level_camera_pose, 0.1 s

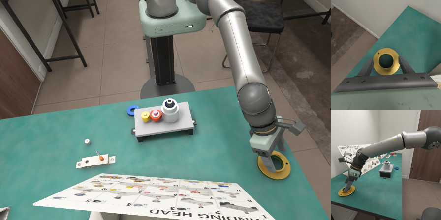R 293 595 259, 43 83 -35, -63 0 -78, 72. Base. Camera 643, -5 80 60, 100 6 0
R573649315543583465437500422072 B500500500

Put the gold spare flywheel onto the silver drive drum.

R574652314543583465437500422072
